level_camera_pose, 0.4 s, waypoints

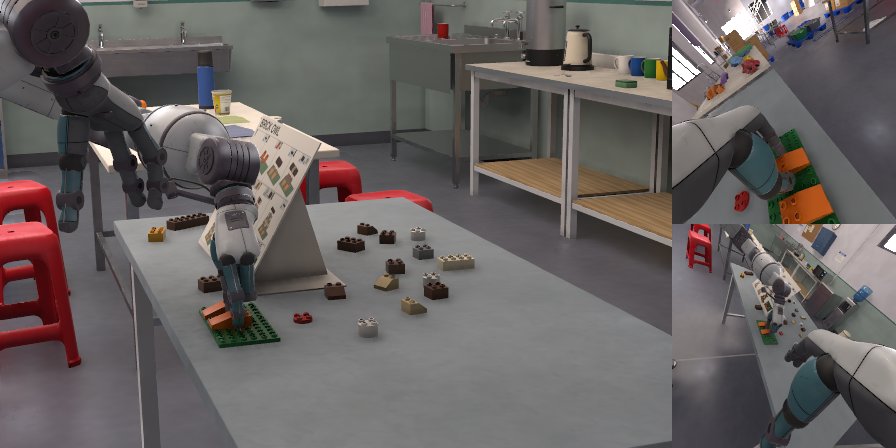R -272 261 1271, 1 100 0, 43 0 90, 119, tips 21 -14 152, 30 130 154, 6 130 155. L -171 524 1693, 0 100 -2, -29 2 96, 15, tips 21 -34 153, 23 -83 155, 9 -56 78. Base. Camera 554, 0 22 98, 100 2 0
R432565568501600500543500590119t500500500i500500500m500500500 L457631673500600498471502596015t500500500i500500500m500500500 B500500500

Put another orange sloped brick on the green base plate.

L457631673501600498471503596021t501504500i500497500m500499501
